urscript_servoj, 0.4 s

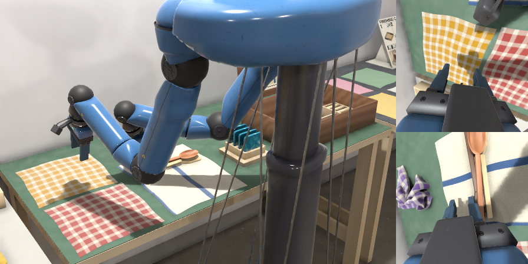R joints -36 24 80 -29 -113 134, 511 -26 866, 11 -46 -88, -94 24 -25, 30. L joints 1 18 106 4 -107 -102, 578 209 938, 29 -7 -95, -93 22 -30, 59. Torso joints 672. Base. Camera -681 1035 1678, 60 -68 -42, -75 -66 -1
servoj([-0.6259, 0.4235, 1.3919, -0.4991, -1.9669, 2.3371]) # right
rq_move(173) # right
servoj([0.0188, 0.3196, 1.8468, 0.0763, -1.8667, -1.7842]) # left
rq_move(95) # left
set_torso([0.672])
set_base([0.000, 0.000, 0.0000])

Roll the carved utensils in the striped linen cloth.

servoj([-0.4585, 0.3234, 1.5809, -0.4021, -1.9054, 2.1556]) # right
rq_move(159) # right
servoj([-0.1179, 0.3585, 1.7432, 0.0292, -1.8685, -1.6684]) # left
rq_move(117) # left
set_base([0.000, 0.000, 0.0002])
